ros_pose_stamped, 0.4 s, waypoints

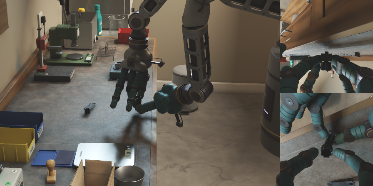R 718 -111 79, 1 0 -100, 38 92 0, 44, tips 0 -38 232, 37 164 206, 0 35 235, -37 161 210. L 680 -72 45, 62 -60 -50, 70 71 1, 20, tips 0 26 231, 37 -124 232, 0 -23 234, -37 -124 232. Camera 656 1803 910, 2 -92 -39, -100 -3 2
right_pose: {position: {x: 0.7182, y: -0.1107, z: 0.0789}, orientation: {x: 0.194, y: 0.981, z: 0.000, w: 0.004}}
right_gripper: {position: 0.0441}
right_thumb: {thumb_x: 0.0000, thumb_y: -0.0377, thumb_z: 0.2319}
right_index: {index_x: 0.0368, index_y: 0.1641, index_z: 0.2063}
right_middle: {middle_x: 0.0000, middle_y: 0.0346, middle_z: 0.2346}
right_ring: {ring_x: -0.0368, ring_y: 0.1609, ring_z: 0.2097}
left_pose: {position: {x: 0.6803, y: -0.0721, z: 0.0449}, orientation: {x: 0.332, y: 0.801, z: -0.183, w: 0.463}}
left_gripper: {position: 0.0202}
left_thumb: {thumb_x: 0.0000, thumb_y: 0.0258, thumb_z: 0.2311}
left_index: {index_x: 0.0368, index_y: -0.1242, index_z: 0.2319}
left_middle: {middle_x: 0.0000, middle_y: -0.0226, middle_z: 0.2343}
left_ring: {ring_x: -0.0368, ring_y: -0.1235, ring_z: 0.2319}

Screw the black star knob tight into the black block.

right_pose: {position: {x: 0.7182, y: -0.1107, z: 0.0783}, orientation: {x: 0.197, y: 0.980, z: 0.000, w: 0.004}}
right_gripper: {position: 0.0275}
right_thumb: {thumb_x: 0.0000, thumb_y: -0.0308, thumb_z: 0.2319}
right_middle: {middle_x: 0.0000, middle_y: 0.0282, middle_z: 0.2346}
right_ring: {ring_x: -0.0369, ring_y: 0.1639, ring_z: 0.2067}
left_pose: {position: {x: 0.6804, y: -0.0720, z: 0.0449}, orientation: {x: 0.332, y: 0.801, z: -0.183, w: 0.463}}
left_gripper: {position: 0.0050}
left_thumb: {thumb_x: 0.0000, thumb_y: 0.0190, thumb_z: 0.2290}
left_index: {index_x: 0.0369, index_y: -0.1232, index_z: 0.2317}
left_middle: {middle_x: 0.0000, middle_y: -0.0116, middle_z: 0.2303}
left_ring: {ring_x: -0.0369, ring_y: -0.1237, ring_z: 0.2318}
